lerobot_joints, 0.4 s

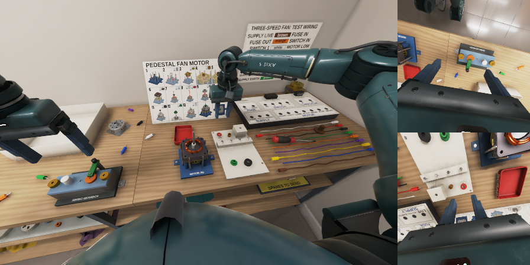R joints 103 34 -104 84 -79 84 -132, 528 -182 137, 0 0 -100, 0 100 0, 35. L joints 116 68 -94 127 111 -100 60, 334 261 230, 1 -1 -100, 0 100 -1, 102. Torso joints 382. Base. Head -10 45. Camera 109 -14 473, 70 -12 -71, -17 -99 0
{"right_j1.pos": 102.8, "right_j2.pos": 34.4, "right_j3.pos": -104.5, "right_j4.pos": 83.7, "right_j5.pos": -79.0, "right_j6.pos": 84.3, "right_j7.pos": -132.3, "right_grip.pos": 32, "left_j1.pos": 116.5, "left_j2.pos": 67.8, "left_j3.pos": -93.8, "left_j4.pos": 126.6, "left_j5.pos": 110.6, "left_j6.pos": -99.9, "left_j7.pos": 60.3, "left_grip.pos": 93, "t1.pos": 382.2, "forward.pos": 0.0, "left.pos": 0.0, "turn_left.pos": 0.0, "pan.pos": -9.5, "tilt.pos": 45.0}

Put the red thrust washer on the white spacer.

{"right_j1.pos": 93.5, "right_j2.pos": 33.5, "right_j3.pos": -107.2, "right_j4.pos": 82.3, "right_j5.pos": -85.3, "right_j6.pos": 75.4, "right_j7.pos": -132.4, "right_grip.pos": 32, "left_j1.pos": 116.5, "left_j2.pos": 67.9, "left_j3.pos": -93.8, "left_j4.pos": 126.6, "left_j5.pos": 110.6, "left_j6.pos": -99.9, "left_j7.pos": 60.3, "left_grip.pos": 93, "t1.pos": 382.3, "forward.pos": -0.1, "left.pos": -0.1, "turn_left.pos": 0.0, "pan.pos": -9.4, "tilt.pos": 45.0}
